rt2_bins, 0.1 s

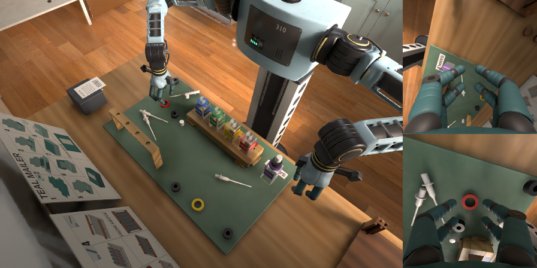R 386 -278 868, 0 0 -100, -96 -26 -1, 44, tips 19 -30 131, 19 30 131, -19 30 131, -19 -30 131. L 408 364 1025, 0 0 -100, 91 42 0, 16, tips 19 17 131, 19 -16 131, -19 -16 131, -19 17 131. Base. Camera 793 360 1659, -40 -40 -83, -71 70 1

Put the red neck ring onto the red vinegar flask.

0 128 128 121 127 129 128 155 128 128 128 128 128 128 128 128 128 128 128 128 128 128 128 128 128 128 218 128 128 128 128 128 128 128 128 128 128 128 128 128 128 128
